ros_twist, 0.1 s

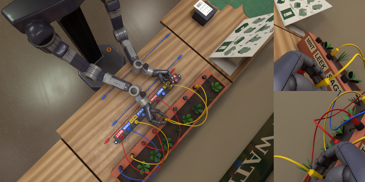R 793 -55 985, 87 47 -11, 48 -88 1, 9, tips 15 34 124, 24 58 125, 7 58 125, -10 43 56, -22 42 51. L 679 136 933, 97 -23 -11, -23 -97 -3, 9, tips 14 -35 124, 23 -59 125, 5 -58 125, -10 -43 56, -22 -42 51. Base. Camera 690 -199 1932, -13 16 -98, 71 70 2

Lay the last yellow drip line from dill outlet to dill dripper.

right_twist: {linear: {x: 0.002, y: -0.003, z: -0.002}, angular: {x: 0.00, y: 0.00, z: 0.00}}
right_gripper: {position: 0.000}
right_thumb: {thumb_x: 0.000, thumb_y: 0.000, thumb_z: 0.000}
right_index: {index_x: 0.000, index_y: 0.000, index_z: 0.000}
right_middle: {middle_x: 0.000, middle_y: 0.000, middle_z: 0.000}
right_ring: {ring_x: 0.000, ring_y: 0.000, ring_z: 0.000}
right_little: {little_x: 0.000, little_y: 0.000, little_z: 0.000}
left_twist: {linear: {x: 0.000, y: 0.003, z: -0.011}, angular: {x: 0.00, y: 0.00, z: 0.00}}
left_gripper: {position: 0.000}
left_thumb: {thumb_x: 0.000, thumb_y: 0.000, thumb_z: 0.000}
left_index: {index_x: 0.000, index_y: 0.000, index_z: 0.000}
left_middle: {middle_x: 0.000, middle_y: 0.000, middle_z: 0.000}
left_ring: {ring_x: 0.000, ring_y: 0.000, ring_z: 0.000}
left_little: {little_x: 0.000, little_y: 0.000, little_z: 0.000}
cmd_vel: {linear: {x: 0.000, y: 0.000}, angular: {z: 0.00}}
